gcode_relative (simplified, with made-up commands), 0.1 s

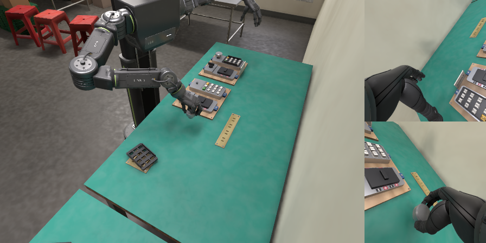R 495 -146 91, 0 -1 -100, 79 61 0, 36, tips 13 15 104, 20 63 105, 5 64 105, -8 35 48, -18 35 43. L 328 465 264, 0 0 -100, -100 0 0, 81, tips 13 10 103, 18 -89 104, 3 -90 105, -11 -90 102, -24 -88 86. Base. Camera 985 -664 763, -51 48 -72, 69 73 0

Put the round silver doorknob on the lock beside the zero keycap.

T1 G91 G1 X-13.9 Y17.7 Z2.1 A0.0 B0.0 C0.0 S21.0
T2 G91 G1 X0.0 Y0.3 Z-0.1
